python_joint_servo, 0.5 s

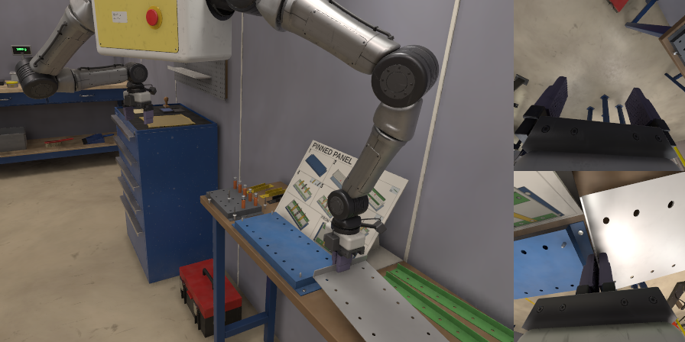R joints -4 70 -77 92 23 -26 96, 90 -489 72, -2 -3 -100, -52 -85 3, 5. L joints -27 45 7 126 43 -94 20, 264 411 291, 0 0 -100, 0 -100 0, 94. Torso joints 712. Base. Camera -724 -710 625, 81 48 -35, 52 -85 3
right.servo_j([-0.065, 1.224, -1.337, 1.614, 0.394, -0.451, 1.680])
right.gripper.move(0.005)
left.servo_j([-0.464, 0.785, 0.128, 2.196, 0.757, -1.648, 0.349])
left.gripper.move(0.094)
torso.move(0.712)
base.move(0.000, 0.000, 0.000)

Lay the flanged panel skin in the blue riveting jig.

right.servo_j([-0.030, 1.126, -1.302, 1.738, 0.370, -0.694, 1.684])
right.gripper.move(0.000)
